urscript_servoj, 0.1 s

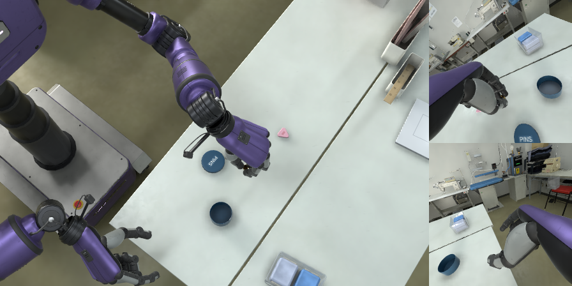R joints 65 38 -85 118 7 -75 142, 798 -87 136, 44 58 -68, 79 -61 0, 68, tips 27 17 218, 27 147 219, 11 76 130, -17 70 116, -37 69 104. L joints 41 24 -27 102 13 -96 42, 852 350 109, -1 0 -100, -96 -29 1, 3, tips 26 -65 217, 42 -94 219, 11 -95 219, -18 -75 98, -39 -74 89. Torso joints 412. Camera 1113 -90 1666, -24 27 -93, 78 63 -2
servoj([1.1351, 0.6545, -1.4826, 2.0596, 0.1263, -1.3172, 2.4714]) # right
rq_move(151) # right
set_thumb([0.027, 0.017, 0.218]) # right
set_index([0.027, 0.147, 0.219]) # right
set_middle([0.011, 0.076, 0.130]) # right
set_ring([-0.017, 0.070, 0.116]) # right
set_little([-0.037, 0.069, 0.104]) # right
servoj([0.7097, 0.4245, -0.4687, 1.7790, 0.2277, -1.6701, 0.7404]) # left
rq_move(250) # left
set_thumb([0.026, -0.065, 0.217]) # left
set_index([0.042, -0.094, 0.219]) # left
set_middle([0.011, -0.095, 0.219]) # left
set_ring([-0.018, -0.075, 0.098]) # left
set_little([-0.039, -0.074, 0.089]) # left
set_torso([0.412])

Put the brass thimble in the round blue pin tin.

servoj([1.1352, 0.6556, -1.4824, 2.0601, 0.1266, -1.3151, 2.4711]) # right
set_little([-0.036, 0.068, 0.104]) # right
servoj([0.7341, 0.3554, -0.5118, 1.7564, 0.1798, -1.6843, 0.7690]) # left
rq_move(255) # left
set_thumb([0.027, -0.072, 0.215]) # left
set_index([0.041, -0.090, 0.218]) # left
set_middle([0.011, -0.093, 0.218]) # left
set_ring([-0.018, -0.074, 0.098]) # left
set_little([-0.038, -0.073, 0.089]) # left
